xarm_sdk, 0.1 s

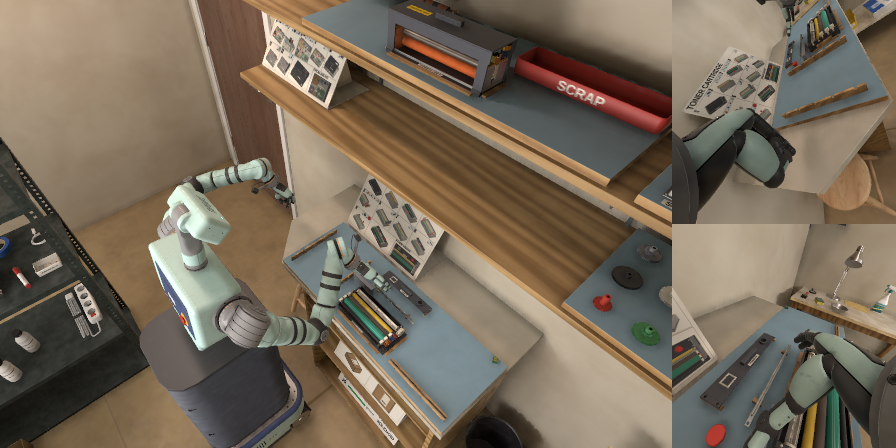R 560 -237 132, 50 0 -87, 0 -100 1, 81, tips 13 -31 89, 18 110 89, 3 110 91. L 505 261 150, 0 0 -100, -57 82 0, 0, tips 18 -37 68, 14 -40 105, 5 -36 63. Base. Camera -89 -866 1418, 40 54 -74, 78 -63 -3
right.set_servo_cartesian([560.0, -236.7, 131.5, 179.6, -30.0, 0.4])
right.set_gripper_position(850)
right.move_thumb(12.8, -31.5, 89.0)
right.move_index(17.5, 109.9, 89.3)
right.move_middle(3.1, 110.0, 91.1)
left.set_servo_cartesian([505.3, 260.8, 149.7, -179.9, -0.2, -145.0])
left.set_gripper_position(0)
left.move_thumb(17.7, -36.9, 67.8)
left.move_index(14.4, -40.4, 104.7)
left.move_middle(5.4, -36.5, 62.8)
base.move(0.0, 0.0, 0.0)

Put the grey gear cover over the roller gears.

right.set_servo_cartesian([560.2, -238.1, 131.0, 179.8, -30.0, 0.3])
right.move_thumb(12.1, -31.5, 88.9)
right.move_index(17.6, 109.9, 89.2)
right.move_middle(3.2, 110.2, 91.0)
left.set_servo_cartesian([505.5, 259.4, 150.0, -180.1, -0.1, -145.0])
left.move_thumb(18.4, -36.7, 68.4)
left.move_index(14.2, -40.4, 105.0)
left.move_middle(5.4, -36.2, 62.8)
base.move(1.2, 37.7, 0.1)
